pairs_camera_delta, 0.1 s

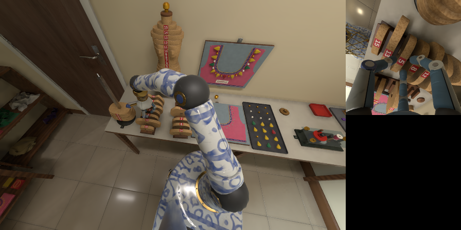R -164 -15 756, 0 53 85, 15 -84 53, 33, tips 0 -25 146, 21 13 146, -21 12 146. Base. Camera 744, 0 -53 -85

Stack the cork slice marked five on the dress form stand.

position x=+1 y=+3 z=+5 grip=-1 thumb thumb_x=+0 thumb_y=+0 thumb_z=+0 index index_x=+0 index_y=+0 index_z=+0 middle middle_x=+0 middle_y=+0 middle_z=+0 | base forward=+0 left=+0 turn_left=+0.0
